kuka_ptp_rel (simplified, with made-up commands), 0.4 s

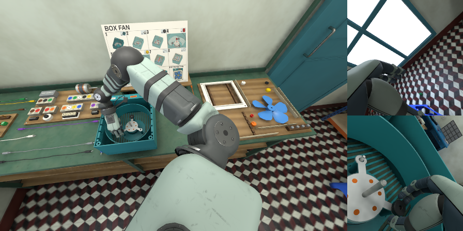R joints 113 6 3 75 -39 -62 -111, 472 -138 64, 1 0 -100, -75 66 0, 31, tips 13 18 104, 20 61 105, 6 61 105, -8 34 55. L joints 153 33 -104 127 -58 8 -34, 140 588 169, 0 0 -100, -63 -78 0, 81, tips 13 10 103, 18 -89 104, 3 -89 105, -11 -90 102. Torso joints 719. Base. Head -57 57. Camera 91 -57 638, 29 -46 -84, -84 -54 0

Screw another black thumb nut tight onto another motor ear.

R: PTP_REL {A1 -0.07, A2 -0.02, A3 -0.06, A4 0.10, A5 0.04, A6 0.16, A7 -0.01}
R: GRIP(21.7)
R: SET_thumb({thumb_x -0.1, thumb_y 5.3, thumb_z 0.0})
R: SET_index({index_x -0.1, index_y -4.7, index_z 0.0})
R: SET_middle({middle_x 0.0, middle_y -3.5, middle_z 1.1})
L: PTP_REL {A1 0.03, A2 -0.02, A3 -0.07, A4 0.05, A5 -0.05, A6 -0.01, A7 -0.06}
